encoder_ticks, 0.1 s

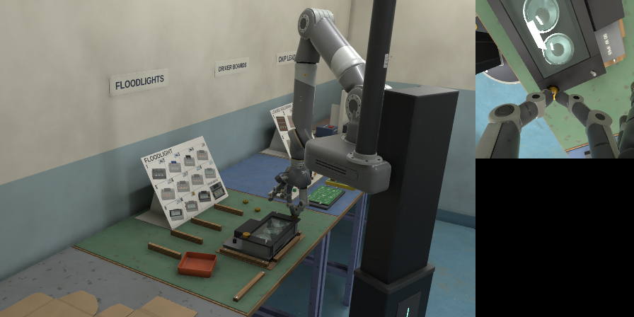R joints 13 52 5 135 35 -8 -36, 383 -47 114, 0 0 -100, 100 -8 0, 1, tips 0 -14 177, 30 116 164, 0 11 179, -30 117 163. Torso joints 989. Base. Camera -790 1114 830, 76 -57 -31, -59 -81 4
2197,2634,2101,3578,2441,1953,1643,1,0,-14,177,30,116,164,0,11,179,-30,117,163,989,0,0,2048

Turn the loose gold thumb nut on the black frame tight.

2236,2642,2139,3576,2609,1929,1813,0,0,6,167,30,109,169,0,-20,162,-30,109,169,989,0,0,2048
